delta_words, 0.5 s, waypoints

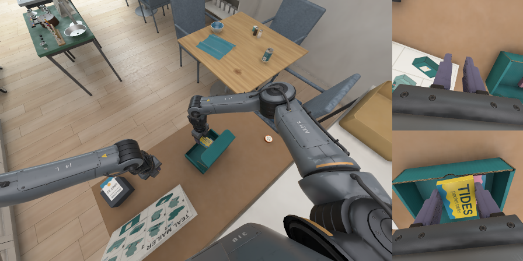R 33 747 291, 10 99 -9, 64 1 77, 57. L -203 677 91, 0 100 0, 67 0 74, 23. Base. Camera 868, 0 91 42, 100 0 0

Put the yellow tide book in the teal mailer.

R left 16 down 13 near 84 cw 4 close 6 L right 0 B500500500
